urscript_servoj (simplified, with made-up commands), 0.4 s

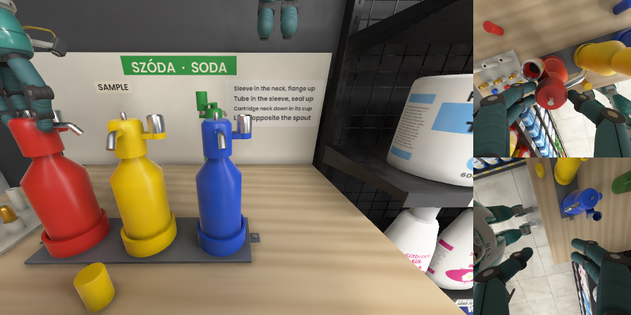R joints 113 47 -64 106 113 -99 98, 367 -35 366, -1 1 -100, 98 -18 -1, 59, tips 0 -39 145, 12 38 147, -12 37 147. L joints 113 80 -101 98 -71 79 -74, 479 326 254, 0 1 -100, -35 -94 -1, 46, tips 0 32 145, 12 -32 146, -12 -32 146. Torso joints 472. Base. Camera 201 -1 301, 93 -1 -37, -1 -100 0
right: servoj([1.9767, 0.8211, -1.1254, 1.8559, 1.9679, -1.7276, 1.7134])
right: rq_move(135)
right: set_thumb([0.000, -0.039, 0.145])
right: set_index([0.012, 0.038, 0.147])
right: set_middle([-0.012, 0.037, 0.147])
left: servoj([1.9704, 1.3891, -1.7699, 1.7057, -1.2430, 1.3748, -1.2958])
left: rq_move(161)
left: set_thumb([0.000, 0.032, 0.145])
left: set_index([0.012, -0.032, 0.146])
left: set_middle([-0.012, -0.032, 0.146])
set_torso([0.472])
set_base([0.000, 0.000, 0.0000])

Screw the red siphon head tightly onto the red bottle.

right: servoj([1.9746, 0.8207, -1.1264, 1.8549, 1.9670, -1.7267, 1.7120])
right: rq_move(134)
right: set_index([0.012, 0.037, 0.147])
right: set_middle([-0.012, 0.038, 0.147])
left: servoj([2.0455, 1.3927, -1.7759, 1.6707, -1.1981, 1.4443, -0.8900])
left: rq_move(128)
left: set_thumb([0.000, 0.041, 0.146])
left: set_index([0.012, -0.039, 0.146])
left: set_middle([-0.012, -0.040, 0.146])
set_base([0.000, 0.000, 0.0001])
